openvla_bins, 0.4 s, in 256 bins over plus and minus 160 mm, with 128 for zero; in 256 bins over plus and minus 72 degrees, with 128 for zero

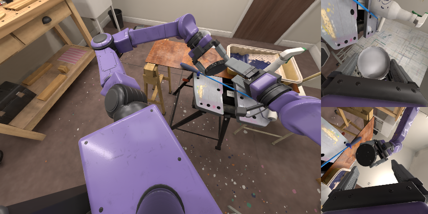R 262 -125 380, -32 -69 65, -66 -33 -67, 94. L 240 -180 472, 68 72 13, 49 -31 -81, 91. Camera 1295, 0 -46 -89

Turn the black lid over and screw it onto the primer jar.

127 124 129 161 166 103 255 122 121 116 115 138 120 220
